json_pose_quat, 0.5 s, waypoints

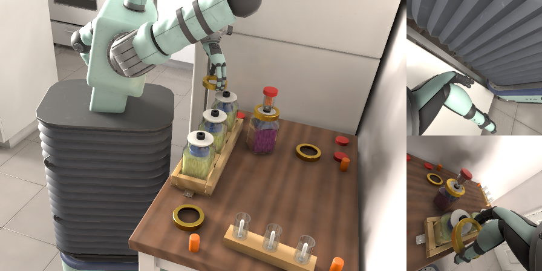R 320 -105 989, 0 0 -100, 24 -97 -1, 70, tips 12 -5 105, 18 77 105, 4 78 105. L 53 285 513, 0 0 -100, -65 76 0, 81, tips 13 10 103, 18 -89 104, 3 -89 105. Base. Camera 183 -1212 1521, 9 83 -55, 100 -5 8
{"right": {"position": [0.320, -0.105, 0.989], "rotation": [0.002, -0.993, -0.122, 0.002], "gripper": 0.070, "thumb": [0.012, -0.005, 0.105], "index": [0.018, 0.077, 0.105], "middle": [0.004, 0.078, 0.105]}, "left": {"position": [0.053, 0.285, 0.513], "rotation": [0.000, 0.344, -0.939, 0.001], "gripper": 0.081, "thumb": [0.013, 0.010, 0.103], "index": [0.018, -0.089, 0.104], "middle": [0.003, -0.089, 0.105]}, "base": [0.000, 0.000, 0.000]}

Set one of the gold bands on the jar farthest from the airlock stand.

{"right": {"position": [0.353, -0.132, 0.984], "rotation": [0.001, -0.992, -0.123, 0.000], "gripper": 0.056, "thumb": [0.012, 0.013, 0.107], "index": [0.017, 0.065, 0.106], "middle": [0.003, 0.072, 0.105]}, "left": {"position": [0.053, 0.286, 0.514], "rotation": [0.001, 0.346, -0.938, 0.002]}}
